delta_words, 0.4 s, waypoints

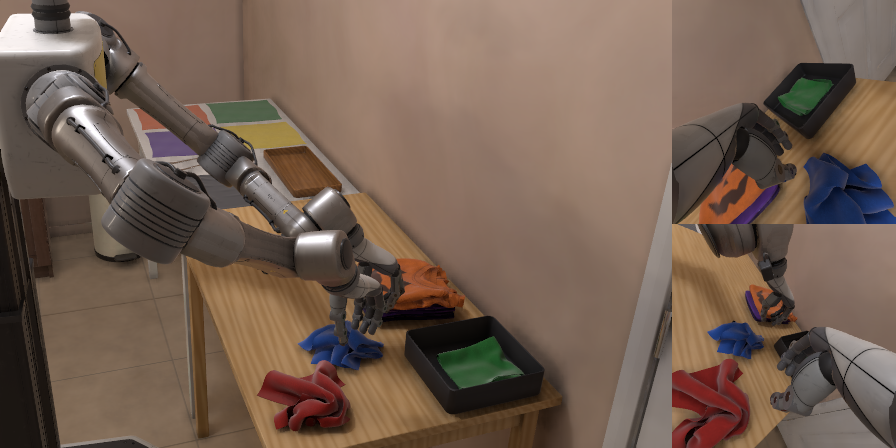R 55 784 1162, 0 100 0, 59 0 81, 35, tips 14 25 134, 25 76 135, 7 77 135, -11 77 131. L 116 864 1381, 0 100 0, -100 0 -1, 22, tips 15 -32 134, 25 -70 135, 6 -69 135, -11 -70 131. Base. Camera 1747, 2 44 90, 100 -4 0

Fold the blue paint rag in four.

R right 0 tipaway 0t500500500 L right 10 down 31 near 10 ccw 1 tipright 1 open 1t500500500i500500500r500500500 B500500500
